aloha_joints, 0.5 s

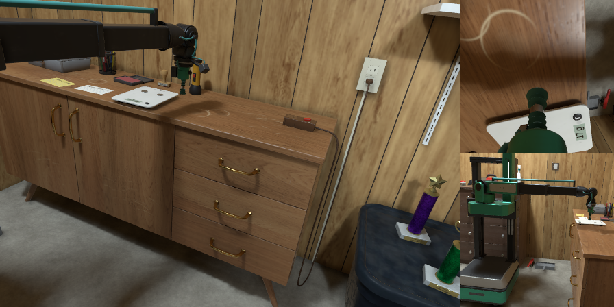R joints -77 91 198 198 0 -91 77, 251 853 65, 0 0 -100, 0 -100 0, 0. Torso joints 488. Camera 787 -72 366, -31 85 -44, 92 39 11
[-1.340, 1.582, 0.198, 0.198, -0.003, -1.583, 1.340, 0.00, 0.488]

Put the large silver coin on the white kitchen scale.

[-1.479, 1.579, 0.204, 0.204, 0.000, -1.580, 1.479, 0.00, 0.488]
